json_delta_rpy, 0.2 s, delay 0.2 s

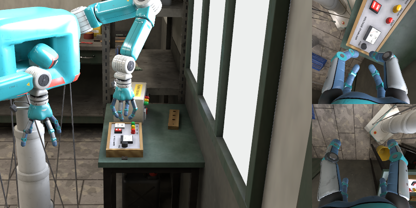R 321 -152 178, 0 0 -100, 0 100 0, 126, tips 0 -73 123, 72 0 123, 0 72 123, -72 0 123. L 368 205 166, 1 0 -100, -45 89 0, 36, tips 0 25 123, 25 0 123, 0 -25 123, -25 0 123. Base. Camera 1472 -914 815, -60 72 -35, 76 65 3

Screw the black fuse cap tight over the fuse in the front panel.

{"done": true}
